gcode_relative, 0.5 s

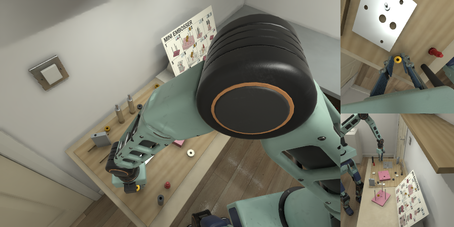R 231 424 38, 0 0 -100, -5 -100 0, 27. Base. Camera 68 356 743, 54 -14 -83, -18 -98 4

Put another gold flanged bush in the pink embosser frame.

G91 G1 X0.0 Y0.0 Z0.0 A0.0 B0.0 C0.0 S0.0
